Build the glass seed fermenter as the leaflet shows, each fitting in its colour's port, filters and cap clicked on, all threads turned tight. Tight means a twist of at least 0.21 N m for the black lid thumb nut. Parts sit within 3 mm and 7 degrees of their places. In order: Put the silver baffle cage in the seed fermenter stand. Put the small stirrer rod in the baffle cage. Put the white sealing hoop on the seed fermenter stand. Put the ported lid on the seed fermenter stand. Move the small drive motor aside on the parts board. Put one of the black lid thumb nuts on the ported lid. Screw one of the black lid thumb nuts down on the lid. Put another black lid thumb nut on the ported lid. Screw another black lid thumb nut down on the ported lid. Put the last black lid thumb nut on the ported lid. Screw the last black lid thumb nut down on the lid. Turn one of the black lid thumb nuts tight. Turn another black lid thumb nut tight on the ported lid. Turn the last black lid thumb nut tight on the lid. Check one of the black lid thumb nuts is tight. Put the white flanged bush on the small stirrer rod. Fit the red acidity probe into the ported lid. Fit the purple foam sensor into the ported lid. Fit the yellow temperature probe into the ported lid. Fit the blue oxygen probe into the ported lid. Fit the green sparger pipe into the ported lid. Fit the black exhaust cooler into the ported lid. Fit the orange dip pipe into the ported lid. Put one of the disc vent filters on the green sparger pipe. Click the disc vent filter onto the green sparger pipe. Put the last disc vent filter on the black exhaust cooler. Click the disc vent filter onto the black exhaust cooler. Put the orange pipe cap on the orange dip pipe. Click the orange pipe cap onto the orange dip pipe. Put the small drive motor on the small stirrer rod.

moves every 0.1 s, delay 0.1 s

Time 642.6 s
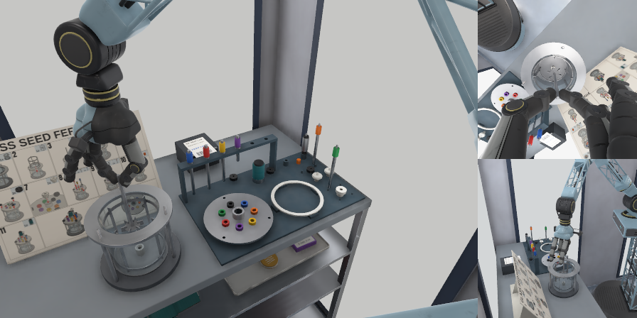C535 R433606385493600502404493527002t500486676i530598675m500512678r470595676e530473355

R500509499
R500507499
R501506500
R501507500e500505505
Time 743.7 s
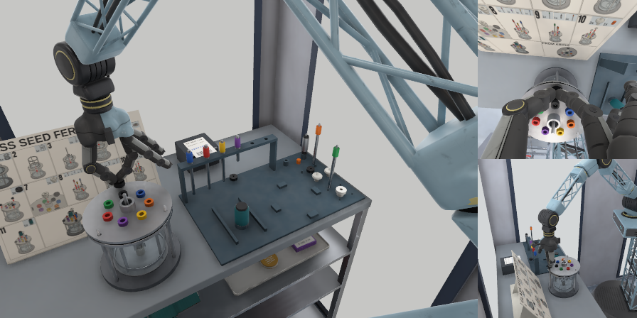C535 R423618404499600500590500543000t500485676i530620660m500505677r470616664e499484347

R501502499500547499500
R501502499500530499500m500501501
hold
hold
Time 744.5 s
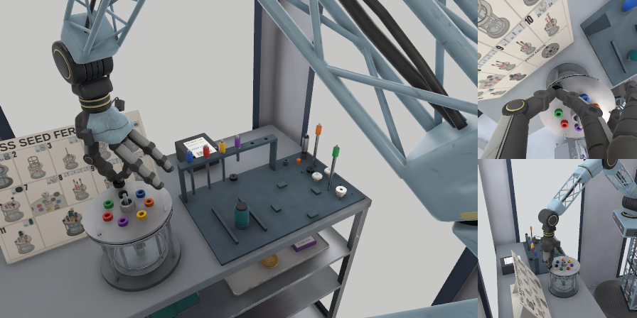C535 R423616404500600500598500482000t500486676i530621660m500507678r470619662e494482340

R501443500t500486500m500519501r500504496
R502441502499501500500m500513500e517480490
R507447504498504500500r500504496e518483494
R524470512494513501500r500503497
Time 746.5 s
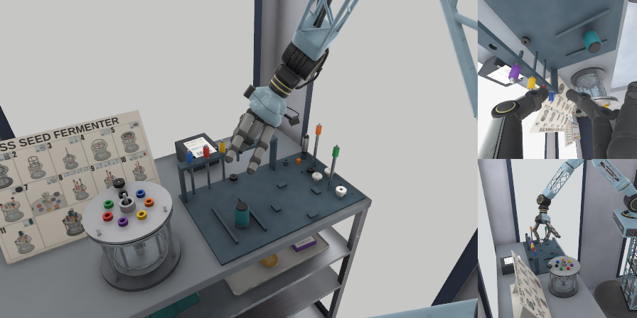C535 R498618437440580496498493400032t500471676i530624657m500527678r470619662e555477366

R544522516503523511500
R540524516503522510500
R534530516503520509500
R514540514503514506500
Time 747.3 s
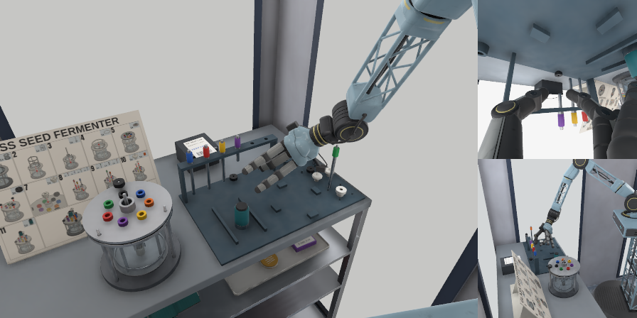C535 R516645451430565529455492411032t500471676i530624657m500527678r470619662e585499381

R468527511e481527517
R471517509
R479511507
R488506504
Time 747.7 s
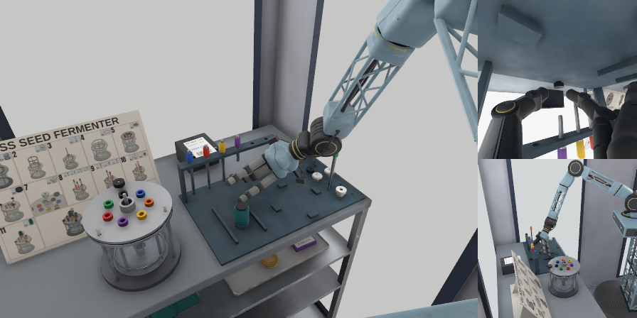C535 R503658456430565530455493411032t500471676i530624657m500527678r470619662e578511389

R493503503
R495502501
R496501501
hold
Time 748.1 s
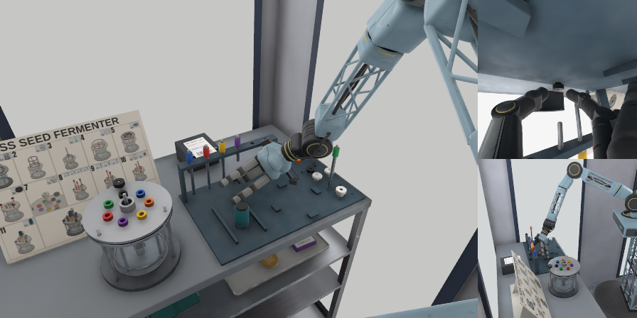C535 R501659457430565531455493411032t500471676i530624657m500527678r470619662e577513389

hold
hold
R494505502
R488509504
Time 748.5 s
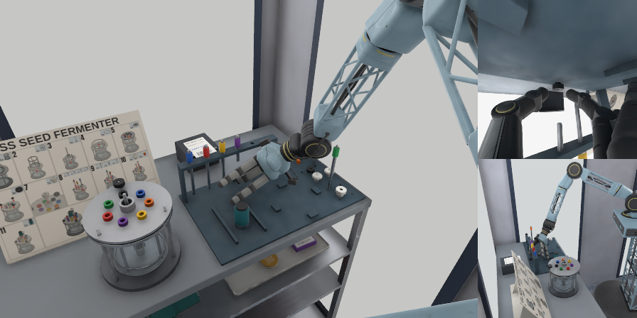C535 R500659457430565531455493411032t500471676i530624657m500527678r470619662e576513389

R485511505
R488507505
R493505503
R495504502
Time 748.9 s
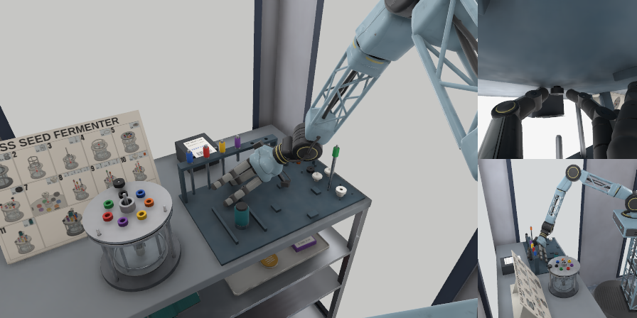C535 R495663459430565530455493411032t500471676i530624657m500527678r470619662e574517391

R497504501t500499500
R496505500
Rt500497501
hold
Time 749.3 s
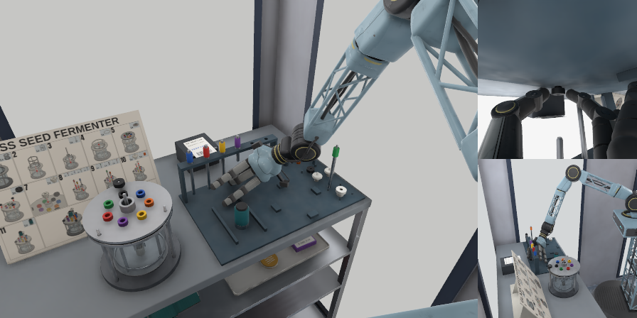C535 R494663459430564532454494411031t500473675i530624657m500527678r470619662e573518392

R498504500499499500500
Rt500496501
hold
Rt500498501m500498500
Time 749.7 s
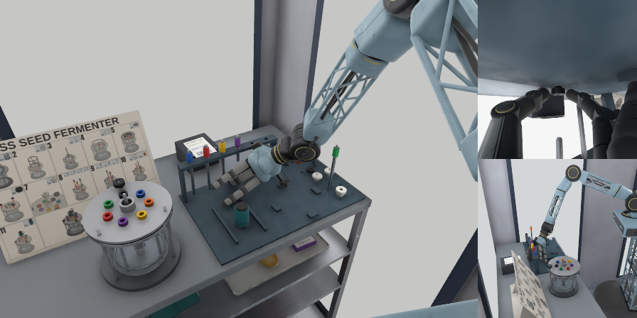C535 R494663459431565531455494411031t500472675i530624657m500527678r470619662e573518392

Rt500502501m500495500
hold
R497504499t500503501m500495500
Rt500503501m500495500
Rt500503501m500495500
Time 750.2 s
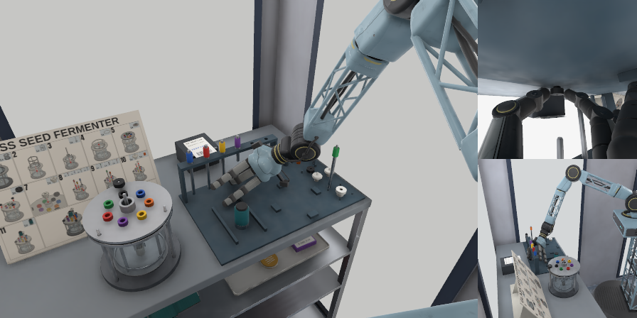C535 R494663460431565532454495411025t500474675i530624657m500522678r470619662e573518392

Rt500501500m500497499r500505495
Rt500504499i500497502m500493497r500503497
Rt500507497i500493506m500489495r500498501
Rt500507498i500493506r500495504
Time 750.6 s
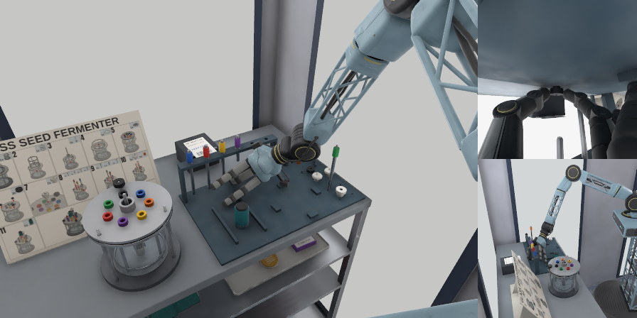C535 R494663460431565532454495411022t500474675i530622660m500520678r470617664e573518392

R498503498t500508498i500492506m500490497r500495504
R502495495i500492506r500496503
R509485492i500492506
R522472487i500492505r500498502
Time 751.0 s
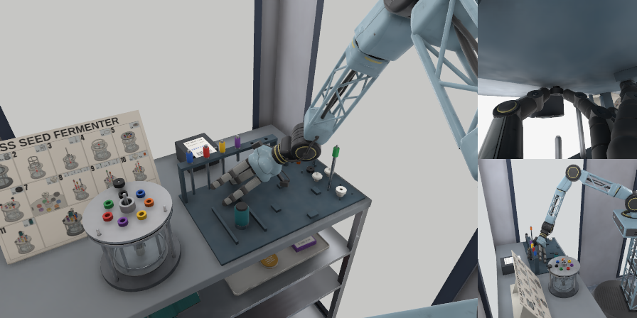C535 R495662459430565531455494411022t500475675i530614665m500520678r470611669e573517391

R532466482t500505499i500492505m500493498
R537464480t500504499i500492505m500494498r500500499
R535463479i500492505m500492497r500501499e516461476
R523460480500498500500t500506498i500493504m500491497r500501499e508460475
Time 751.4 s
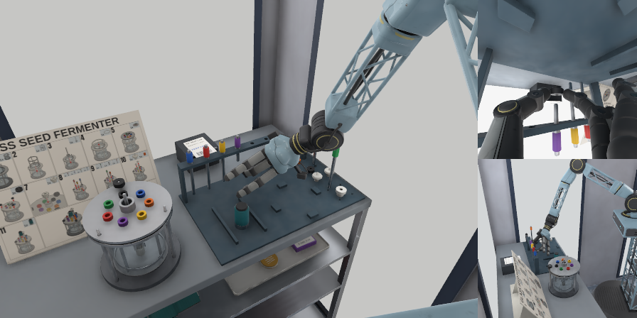C535 R509647451430565531455494411022t500475676i530604672m500520678r470606672e582500382

R508458480500496500500m500490496e499462475
R487465474499493501500t500507498i500497501m500489496r500503498
R472475466499490500500i500497501
R464481461500487500500i500497501
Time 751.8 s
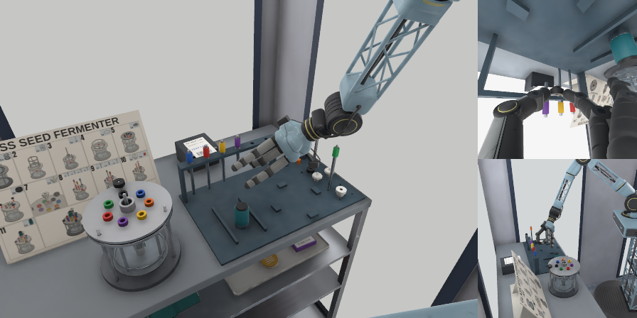C535 R509634442428565526460493408022t500475676i530599675m500520678r470604673e581489375

R463482461500487500500i500496502
R465483460500488501500
R464483460499488500500
R464482461500487500500m500491497
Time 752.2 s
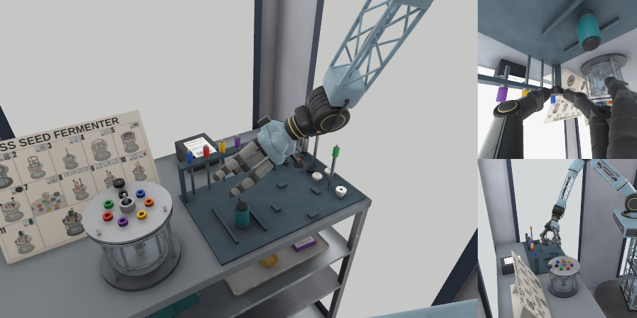C535 R492626423425565513478494403021t500475676i530595676m500520678r470605672e573480368

R464482461500487500500m500489496
R465483461499488500500
R464483460499487500500t500506498m500491497r500503498
R464482461500487501500t500505498m500492497
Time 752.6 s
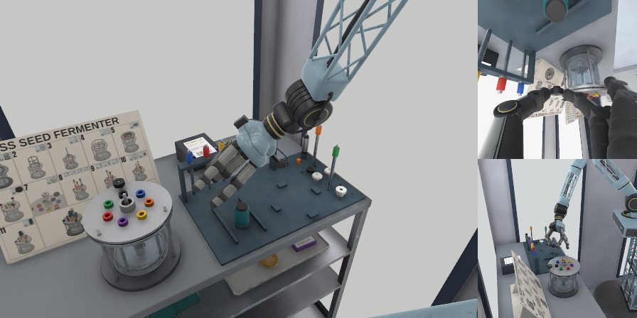C535 R478619407424565499495493400022t500475676i530595677m500520678r470605672e565473363

R464482460500488501500t500503499i500503498m500496499r500505497
R465482461500488500500i500507496r500507495
R465483462499488500500i500509495r500508495
R470488467499489500500i500508496r500506496
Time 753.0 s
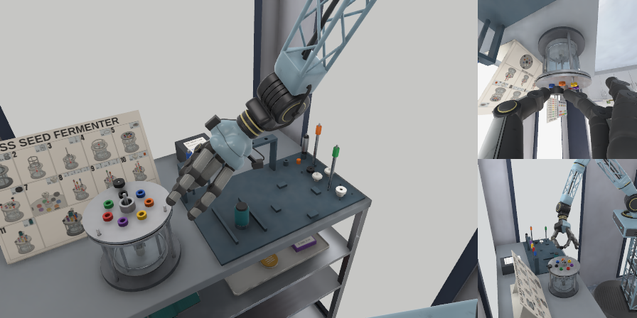C535 R465612392425565488510494401022t500475675i530598674m500521678r470609670e560470358

R477495473500492500500i500506497r500503498
R486503484500495500500m500494498r500501499
R494509493i500502499m500495498r500501499
R499511500i500502499
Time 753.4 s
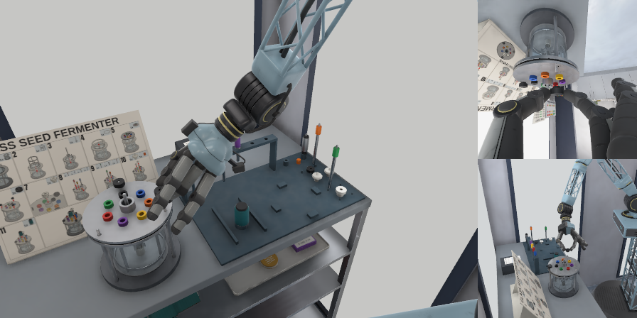C535 R457612383427565481520493402022t500475675i530605671m500521678r470612668e553469357

R501509501
R501505500
hold
R500501500
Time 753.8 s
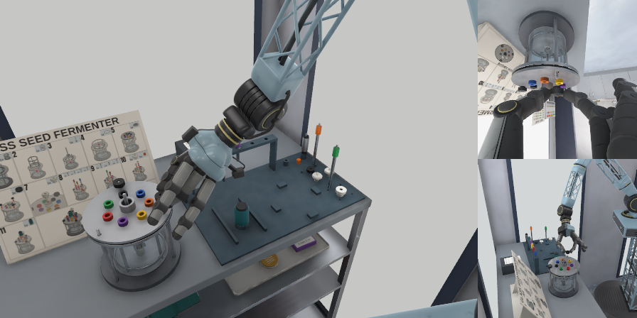C535 R457614383427565480520493402023t500475675i530607670m500521678r470611669e553471359

hold
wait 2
R501506499501500501500
R502513499502500502500
R502514500
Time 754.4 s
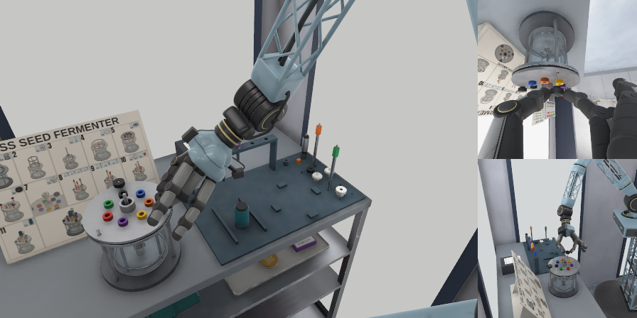C535 R457615383426565481520494402023t500475675i530607670m500521678r470610669e554471360

R501511501
R500507500
R500507500
R500505500
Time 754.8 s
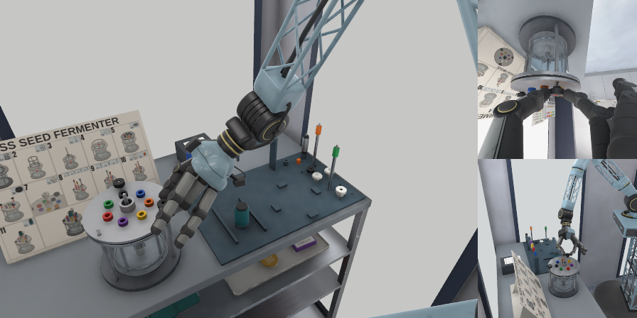C535 R457620383425564481520495402022t500475675i530607670m500521678r470610669e555475364

R500503500
hold
Rt500504499i500498501m500493498
Rt500505499i500496502m500492498r500502499
Ri500494503m500490497r500500499
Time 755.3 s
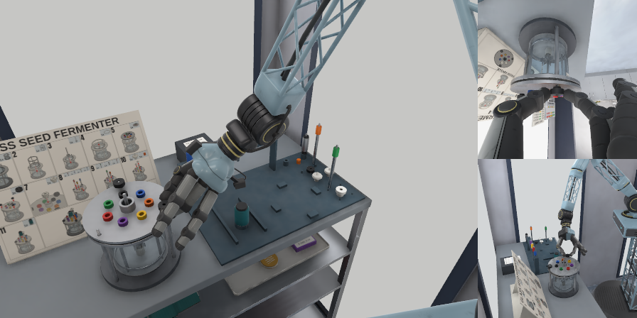C535 R457621383425564481520495402022t500475675i530606671m500521678r470610669e555476365

Rt500504499m500492498r500499500
Rt500501499i500501500m500497499r500499500
Rt500499500i500504498m500501500r500498502
hold
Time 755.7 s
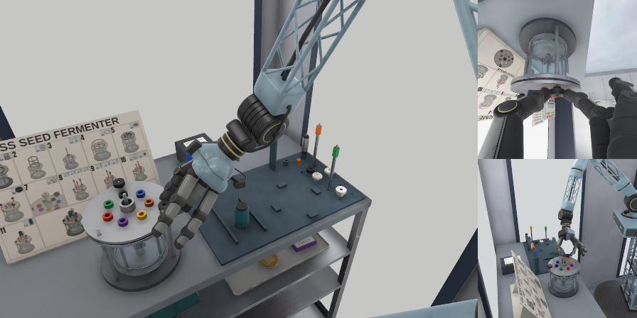C535 R457621383425564482520495402023t500475675i530603672m500521678r470610669e555476365

Rt500499500m500501500
Rt500498500m500501500r500501499
Rt500496500m500503500
Rt500494500i500506496m500506500r500507495
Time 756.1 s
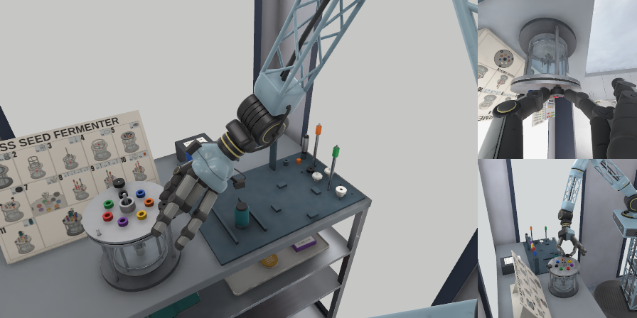C535 R457622383425564482520495402026t500474675i530606671m500523678r470608670e555476365

Rt500496500i500512492r500507495
Ri500514490r500513490
Ri500512491m500501500r500507494
Ri500508493r500508493
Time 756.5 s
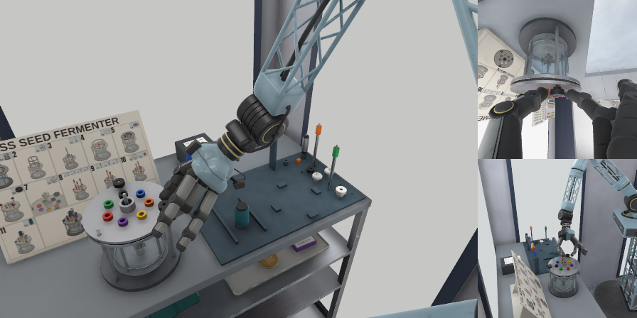C535 R457622383425564482520495402035t500470675i530615664m500528678r470614666e555476365

R500499500500499500500i500505496r500507494
R500495500500496499500i500503497
R499490500501493497500r500504497
R498490501502487493500i500501499
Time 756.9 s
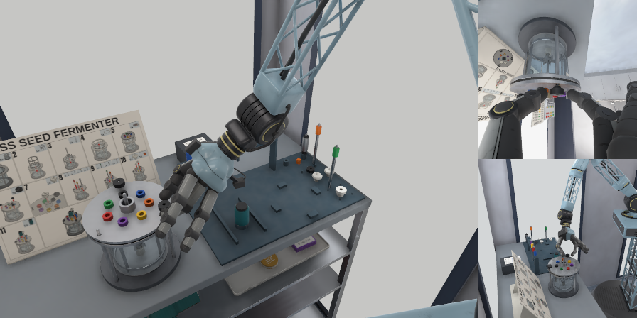C535 R457621383427565479524495403036t500469675i530624658m500529678r470623658e553475363

R497493501503482491500
R498497502504479490500
R498498502505478490500
R498497501506477490500
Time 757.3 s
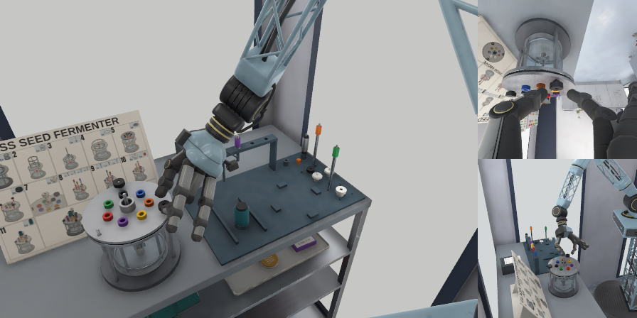C535 R457618383439572468543496410036t500469675i530625657m500529678r470625657e543472359

R497497500507477490500
R496498501508476490500
R497498500510475491500
R497498500511473491500
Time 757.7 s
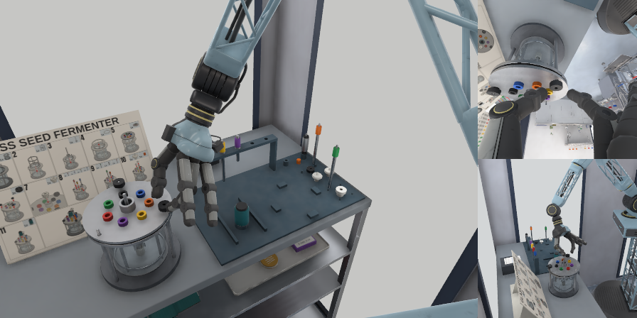C535 R456617383465584459572496431036t500469675i530625657m500529678r470625657e528472353

R497498499512472492500
R497498499513471493500
R497498498515470495500
R498498497516469496500
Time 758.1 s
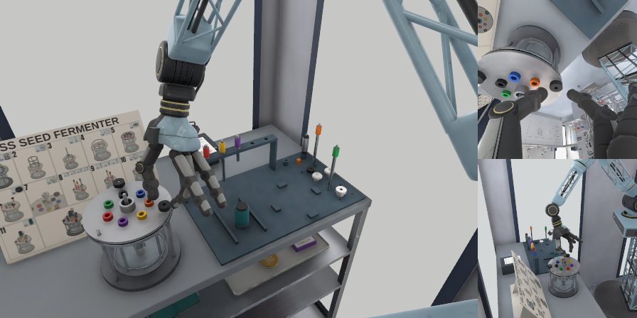C535 R456616383489593465593497463036t500469675i530625657m500529678r470625657e518471346

R498498497516468498500
R498498497516468499500
R498499498516469501500
R499498498514473502500e502487483
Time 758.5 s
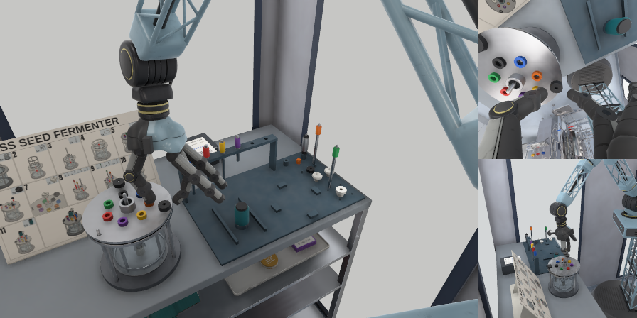C535 R455616383502599484600499506036t500469675i530625657m500529678r470625657e515466337

R500499498510479503500
R501499499507486502500
R501500499505491502500
R499499499503494501500
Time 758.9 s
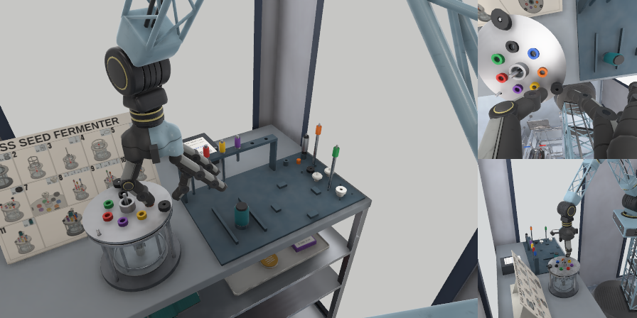C535 R455616382501600498594500533036t500469675i530625657m500529678r470625657e516463333

R500499500501497501500
hold
R501500500500500500500
hold
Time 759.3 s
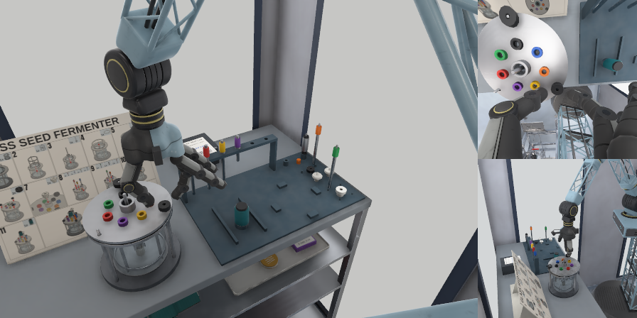C535 R455615383500600500593500537036t500469675i530625657m500529678r470625657e517462333

hold
R500500500
hold
R500500500500496500500t500501501m500498500
R500499500500479500500t500504501m500495500
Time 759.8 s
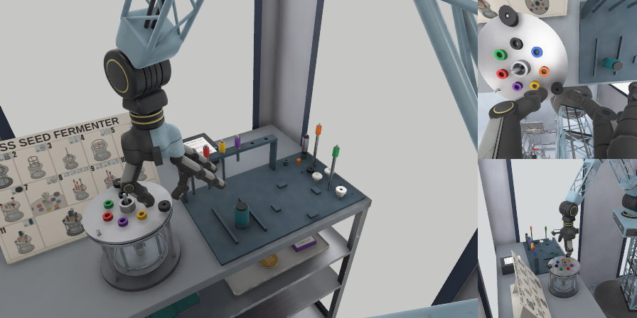C535 R455615382500600500592500538036t500469675i530625657m500528678r470625657e517463333

R500498501500460500500m500495500
R500498501500449501500t500505500m500495500
R500499500500446501500t500506500m500495500
R500500500500446501500t500506500m500495500
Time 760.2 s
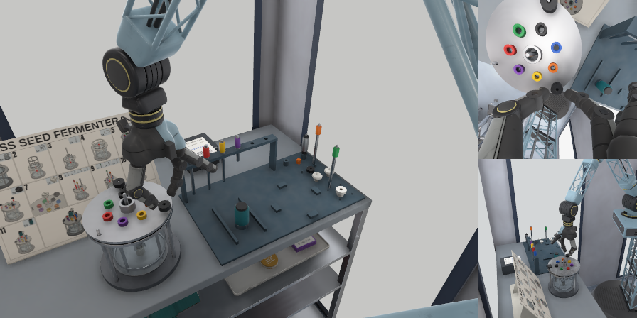C535 R455615383500600500559500581026t500473676i530625657m500523678r470625657e520463337

R500500500500447500500t500506500m500495500e518506519
R500500500500447500500t500506500m500495500
R500500500500447500500t500506500m500495500
R500499499499447501500t500506500m500495500
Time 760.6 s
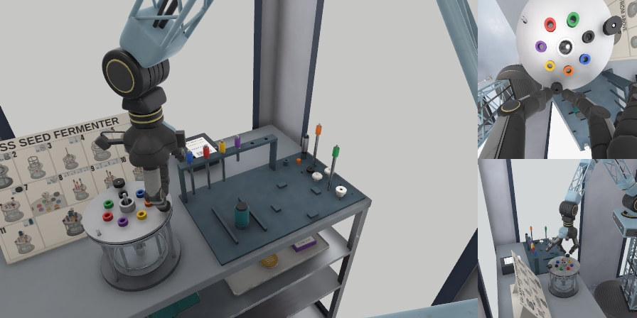C535 R455615383500600500487500599014t500480676i530625657m500518678r470625657e527465344

R500500499499447500500t500506500m500495500
R500500500500447500500t500506500m500495500e519510521
R500500500500447501500t500506500m500495500
R500500500500448501500t500506500m500494500
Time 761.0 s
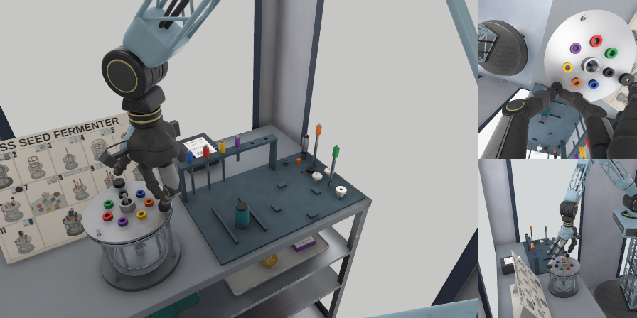C535 R455615382500600500417500556001t500487676i530625657m500511678r470625657e536469354

R500500500500449500500t500502499i500499501m500498499
R500500499500449500500t500502499i500498502m500497499r500499501
R500500499500449500500t500502499i500497503m500497499r500498501e518515521
R501500500500449500500i500497503r500498502
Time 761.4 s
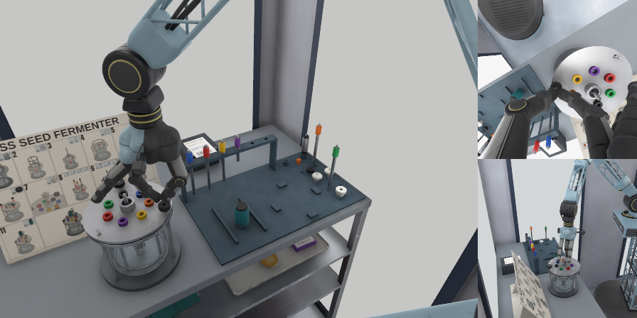C535 R455615382500600500401500486000t500489676i530623658m500510678r470624658e543474361

R501500500500449500500m500497499
R500500500500450500500i500498502r500498502
R500500499499451500500r500499501e517519519
R500500500500451500500i500499500
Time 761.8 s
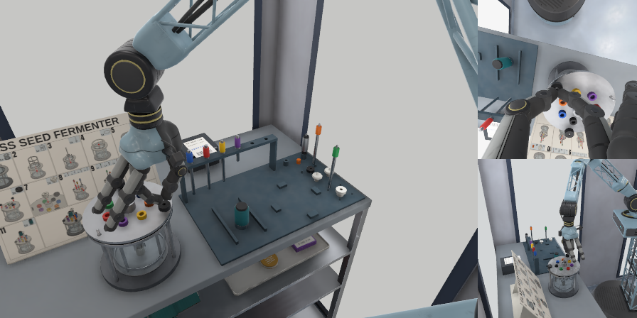C535 R455615382500600500428500430000t500489676i530621660m500509678r470622659e548479367

R501500500500451500500i500501499
R500500499500451501500e515521518
R500501500500451501500
R501504501500452500500
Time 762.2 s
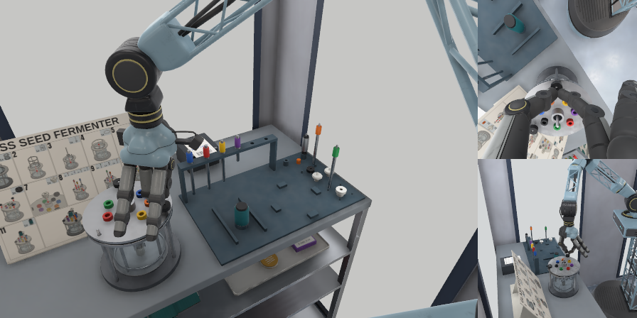C535 R455615382500600500498500400000t500489676i530619662m500509678r470622659e556490376

R501506500500454500500e510523516
R499506499500480500500e504514509
R500506500500515500500e496498498
R499504499500540500500e488485489
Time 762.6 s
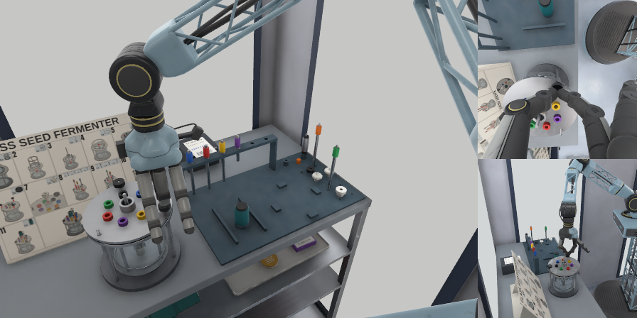C535 R455617382500600500532500405000t500490676i530620662m500510678r470622659e558496380

R500504499500548500500e486482487
R501504500500550499500e485481486
R501504499499550499500
R501504499499550500500
